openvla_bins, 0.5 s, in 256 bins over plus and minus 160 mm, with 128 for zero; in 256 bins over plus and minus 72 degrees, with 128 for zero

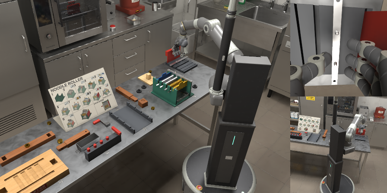R 309 -376 2494, -7 77 64, -69 -50 53, 25, tips 0 -25 176, 30 23 178, 0 23 178, -30 23 178. Base. Camera 2115, 1 -81 -59

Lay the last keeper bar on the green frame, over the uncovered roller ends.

128 146 142 128 128 128 42 128 128 128 128 128 128 128 128 128 128 128 128 128 128 128
